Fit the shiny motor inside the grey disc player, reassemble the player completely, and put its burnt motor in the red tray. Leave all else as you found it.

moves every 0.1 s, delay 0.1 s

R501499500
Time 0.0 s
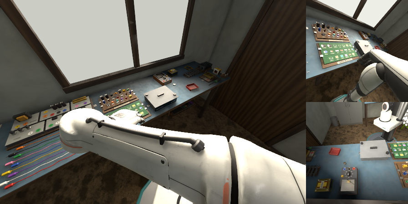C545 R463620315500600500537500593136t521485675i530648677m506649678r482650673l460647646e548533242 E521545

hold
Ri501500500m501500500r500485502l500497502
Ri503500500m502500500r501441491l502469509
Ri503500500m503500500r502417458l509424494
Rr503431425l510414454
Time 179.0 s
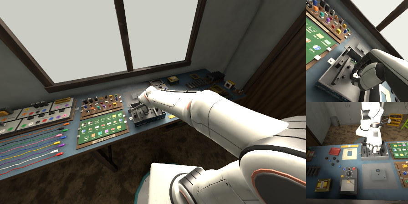C546 R484645367510599504463500593015t522547677i534582678m508585678r486561580l469560572e539532255 E504545

hold
R501501499
R500501499
R499500499t501511497
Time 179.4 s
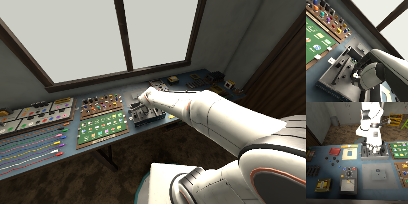C546 R484646367510599504463500593015t522547677i534582678m508584678r486561580l469560572e539532255 E504545

R499500499t501512496i499495498m500494497
R499500499t501513496m500493497
R499499499
R501499500499500502500
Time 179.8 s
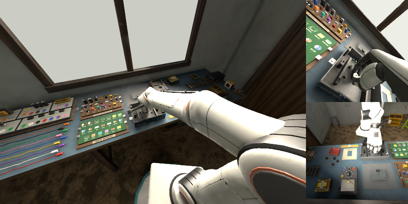C546 R484646366510599504463500593014t522548676i534582678m508585678r486561580l469560572e539532256 E504545

R503500501498500505500
R504501501498500507500
R505501501498500506500
R504501500498500504500
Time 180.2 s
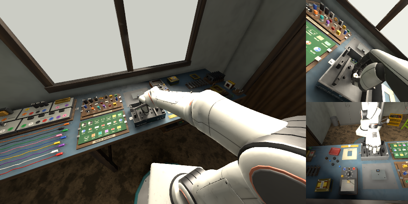C546 R484646366502600501463500593014t522548677i534582678m508584678r486561580l469560572e539532255 E504545

R502501500
hold
hold
R501500500t500506498i499497499m500497498
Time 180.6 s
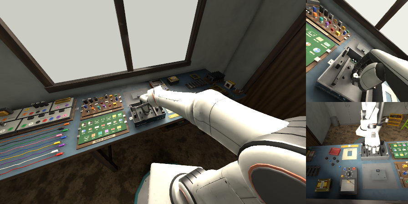C546 R484646367500600500463500593014t522548677i534582678m508584678r486561580l469560572e539532255 E504545

Rt499500500i500499500m500499500
R501500499t500499500i500501500m500501500
Rt500499500i500502500m500502500
Rt500499500i500503500m500503500
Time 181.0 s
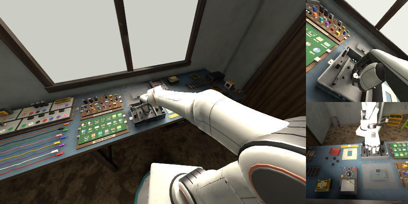C546 R484646366500600500463500593017t522545677i534583678m508585678r486561580l469560572e539532255 E504545

R501498500t500498500i500503500m500503500
R500491500t500492500i500510500m500510500r500499502l501497503
R500482501t500487500i500515500m500514500r500497509l500498504
R499473505t500484500i500518500m500516500r500499507l501497508
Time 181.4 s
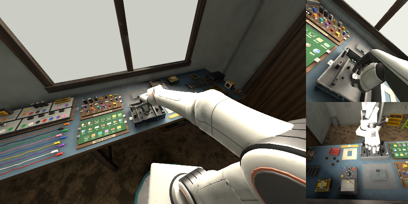C546 R484643367500600500463500593030t522540677i534590678m508592678r486560581l469558574e539532254 E504545

R496468513501500500500t500483500i500518500m500516500r500499504l500499505
R491469527t500484500i500516500m500515500r500500503
R487477539501501500500t500490500l501500502
R485487547r500500503l501500502
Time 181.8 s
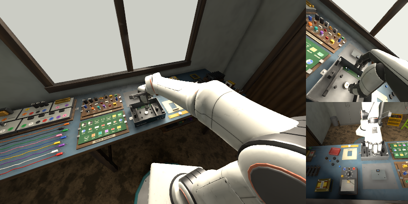C546 R481631375500600501464499593072t522520677i534613678m508613678r486558588l469556580e539532255 E504545

R484494550501500501500r500500503l501500502
R484499550502500501500r500500503l500500503
R485501550
R485505547r500499502
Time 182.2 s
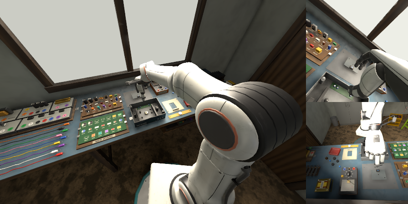C546 R474628397500600501464499593077t522517677i534615678m509615678r486558592l469556583e531534274 E504545

R487509542503500501500l501499501
R490514533
R493517523503501502500
R496518512
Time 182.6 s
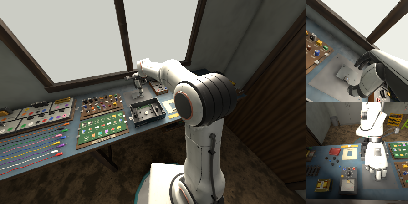C546 R468633414500600502464498593077t522517677i534615678m509615678r486557594l470555585e524540291 E504545

R499515504
R501507500
R501502499501500500500
R501499499
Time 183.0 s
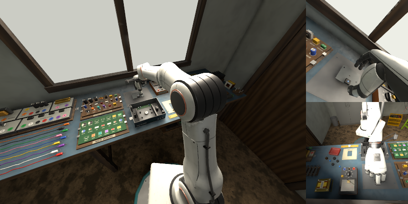C546 R467639417499600504465496593077t522517677i534615678m509615678r486557594l470555585e523543295 E504545

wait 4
R501498499
hold
hold
hold
R494502497
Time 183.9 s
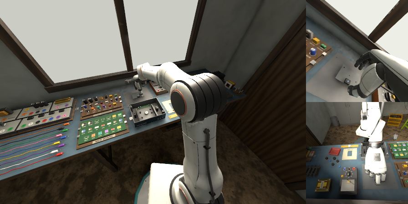C546 R467639417499600504465496593077t522517677i534615678m509615678r486557594l470555585e523542295 E504545

R489505495500499500500
R491509495
R497510498
R500510499
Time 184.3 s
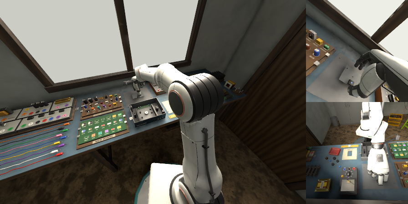C546 R464641416499600504464496593077t522517677i534615678m508615678r486557594l470555585e521543295 E504545

R500509499
R500507499
R501505499
hold
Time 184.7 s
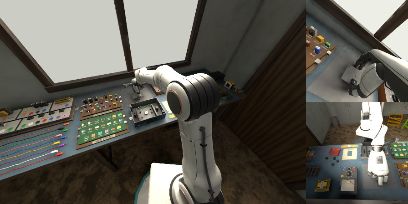C546 R464646416499600504464496593077t522517677i534615678m508615678r486557594l470555585e521544297 E504545

hold
Rt499500500
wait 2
Rt499505500i500495500m500495500
R501499499
Ri500495500m500495500
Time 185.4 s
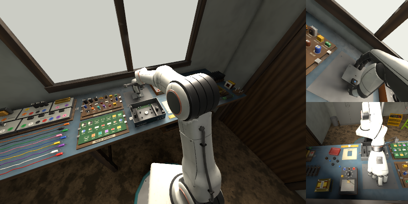C546 R464646415499600504464496593073t521519677i534613678m508613678r486557594l470555585e521544297 E504545

Rt500500499i499500500m501500500
Rt500505500i499498500m500498500r500500499l500500499
Rt501511499i499495500m500495499r500500496l501500496
Rt501516498i500493499m500493498
Ri500493499r500500496l501501496
Rt501516498i500491499m500492499r500500496l501501496
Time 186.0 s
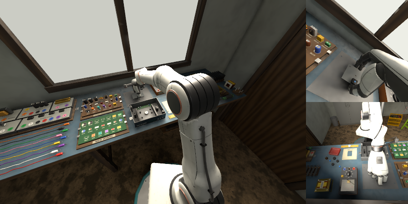C546 R464646415499600504464496593068t521521677i533610678m509610678r486557590l470555582e521544297 E504545

Rr500500496
Rr500501496l500501497
Rr500501496l500501497
hold
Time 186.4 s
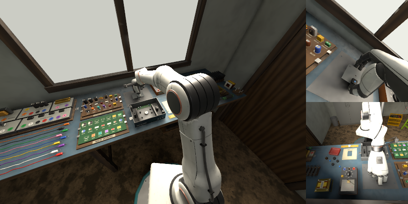C546 R464646415499600504464496593067t521522676i534610678m509610678r486557586l470557577e521544297 E504545

Rr499501496l500501497
hold
R501495499
R501489499r500502498l500501499
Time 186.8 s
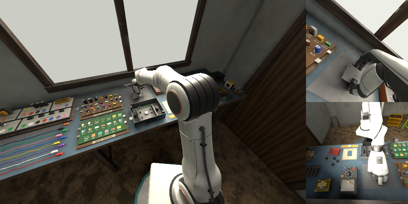C546 R464646415499600504464496593067t521522676i534610678m509610678r486558581l470558574e521544297 E504545

R501481497
R502475495
R506472488
R510472478
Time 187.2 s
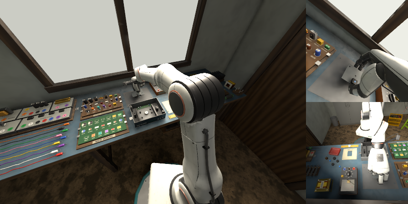C546 R464639414499600504464496593067t521522676i534610678m509610678r486560580l469559573e522542294 E504545

R514477467
R517484460
R519491455
R519496454
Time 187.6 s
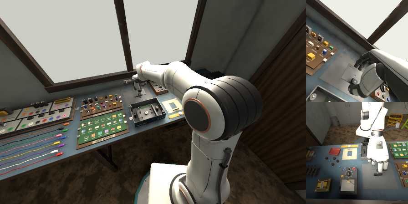C546 R470630402499600505464495593067t521522676i534610678m509610678r486560580l469559573e528536280 E504545

R519499455
R519501456
R518503458498501500500
R516506463
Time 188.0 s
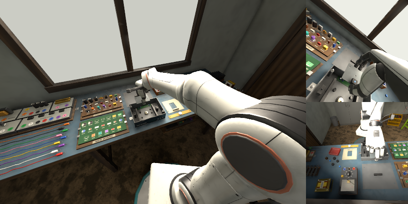C546 R478629382498600505464494593067t521522676i534610678m509610678r486560580l469559573e536532261 E504545

R513510469
R510514476499500499500
R507517484
R504518492
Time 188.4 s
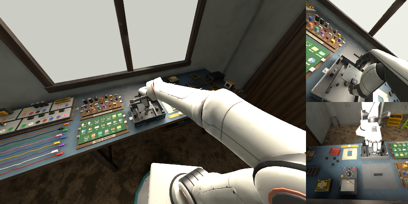C546 R483634369498600505465495594067t521522676i534610678m509610678r486560580l469559573e541533250 E504545

R502516497
R501512499499500500500
R501507499
hold
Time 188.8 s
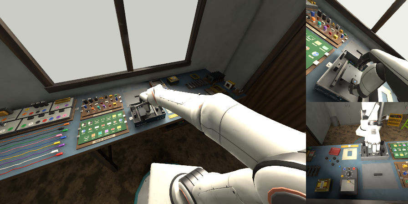C546 R484641366499600504465496594067t521522676i534610678m509610678r486560580l469559573e541533251 E504545

hold
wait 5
R500500500
hold
R501500500
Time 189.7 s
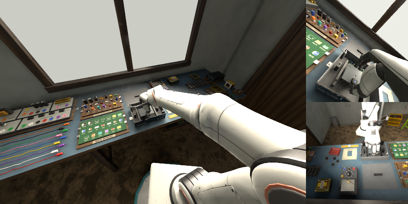C546 R484642367499600504465496594067t521522676i534610678m509610678r486560580l469559573e541532251 E504545

hold
hold
hold
R500500500m499492498r499501499
R500501500499500499500
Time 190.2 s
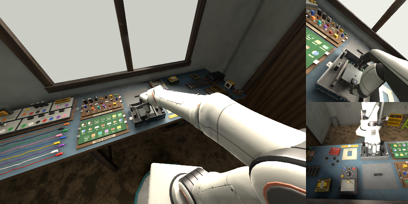C546 R484642367499600504465496594067t521522676i534610678m509610678r486560580l469559573e540532251 E504545

R501502499
R501502499
R501501500
R501501500
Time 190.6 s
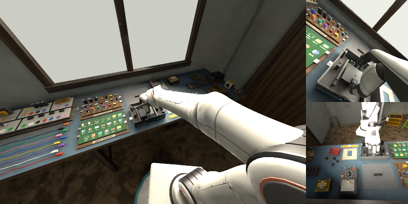C546 R484643367500600503465497594067t522521676i534610678m508610678r485561579l469559573e540532252 E504545

R501502500
R501502499
R500502499
R500502499
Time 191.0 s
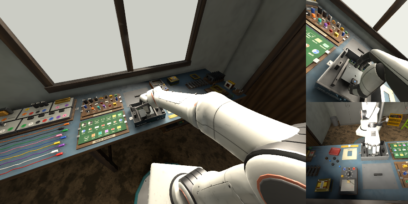C546 R484644367500600503465497594067t521522676i534610678m508610678r485561579l469559573e540532253 E504545

R501502499
R501501500
R501502500
R501502499
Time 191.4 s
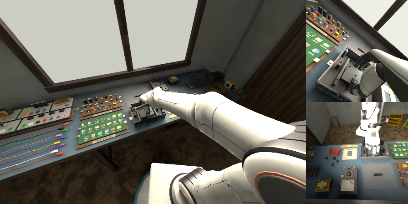C546 R484645367500600503465497594067t521522676i534610678m508610678r485561579l469559573e540532254 E504545

R501501499
R501501499
hold
R501499500
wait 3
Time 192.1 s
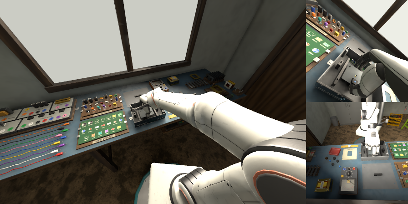C546 R484646367500600503465497594067t521522676i534610678m508610678r485561579l469559573e539532254 E504545

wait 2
R501499499t501512499i499494499m500493498
Rt500505500i500498500m500497500
Rt500499500i500501500m500501500
R500498499t500499500i500501500m500501500
R500491499t500498500i500502500m500502500
R501484500t500498500i500502500m500502500
R501476500t500496500i500504500m500504500r500500501l500500501
R501472499t500498500m500503500r501496504l500500504
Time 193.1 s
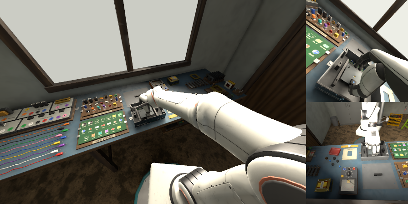C546 R484642367500600503465497594072t521519677i534612678m509613678r485561579l469559573e540532252 E504545

R500472499r500497509l500499505
R500476500r500499506l501497508
R501487500r500500504
Rr500500503l501499503
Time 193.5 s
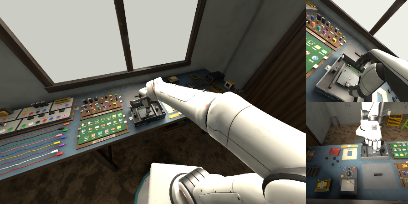C546 R484631367500600503465497594077t521517677i534616678m509615678r486557587l469558578e542533248 E504545

Rl501500502
Rr500500503l501500502
hold
Rt500497501i498505501m500494498r500500502l500500501
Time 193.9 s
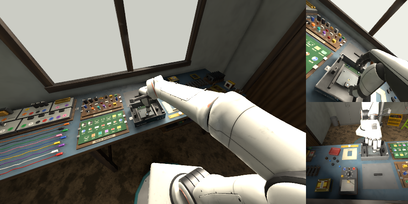C546 R484630367500600503465497594077t521517677i534616678m509615678r486557591l470556583e542533247 E504545

Rt500487502i495516502m498474484
Rt500476500i492524500m499455459r500500502
Rt501473498i492521498m500456440l501499501
Rt501481497i493516496m503478451
